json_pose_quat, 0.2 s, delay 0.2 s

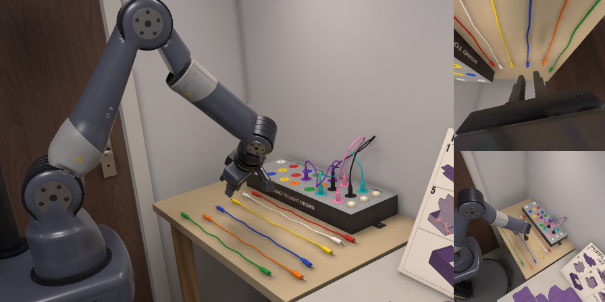R 475 102 95, -8 65 -76, -89 -39 -23, 19. Base. Camera 61 -956 554, 34 89 -30, 91 -39 -11
{"arm": {"position": [0.475, 0.102, 0.095], "rotation": [0.274, -0.805, 0.480, 0.216], "gripper": 0.019}, "base": [0.000, 0.000, 0.000]}

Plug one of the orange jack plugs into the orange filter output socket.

{"arm": {"position": [0.438, 0.117, 0.059], "rotation": [0.287, -0.693, 0.579, 0.319]}}
